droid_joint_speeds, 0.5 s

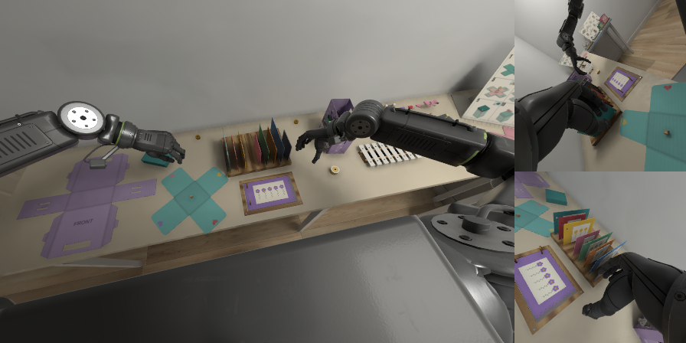R joints 44 78 -60 123 77 -50 26, 415 -244 952, -23 20 -95, 91 38 -14, 60, tips 13 3 104, 18 76 105, 3 75 105, -11 76 103, -24 77 91. L joints 93 63 -104 111 126 -50 -72, 441 164 1004, 10 -14 -98, 16 98 -13, 11, tips 12 -27 105, 20 -51 106, 5 -51 105, -8 -34 55, -18 -33 50. Torso joints 769. Base. Head -12 60. Camera 118 -14 1422, 49 -10 -87, -20 -98 0

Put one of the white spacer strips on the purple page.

[0.04, -0.02, 0.06, -0.11, 0.34, 0.00, -0.96, 0.26, 0.000, 0.000, 0.000, 0.000, 0.000, 0.000, 0.000, 0.000, 0.000, 0.000, 0.000, 0.000, 0.000, 0.000, 0.000, 0.00, 0.00, 0.00, 0.00, 0.00, 0.00, 0.00, 0.86, 0.000, 0.000, 0.000, 0.000, 0.000, 0.000, 0.000, 0.000, 0.000, 0.000, 0.000, 0.000, 0.000, 0.000, 0.000, 0.000, 0.000, 0.000, 0.000, 0.00, 0.00]
